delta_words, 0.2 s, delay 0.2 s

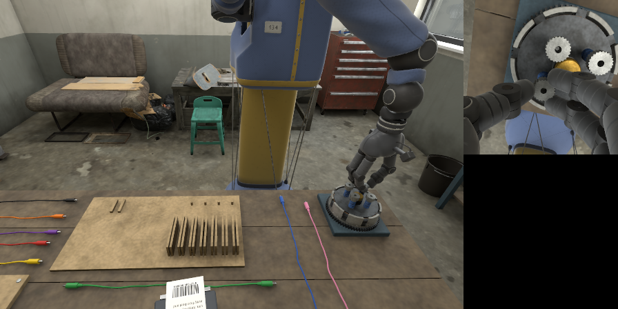R 402 462 532, 1 100 -1, -98 1 -20, 11, tips 0 -18 176, 15 16 178, -15 15 177. Base. Camera 579, 1 57 82, 100 -1 0

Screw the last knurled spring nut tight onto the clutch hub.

R near 3 tipaway 1 cw 47 close 11t500507497i500495498m500497499 B500500500
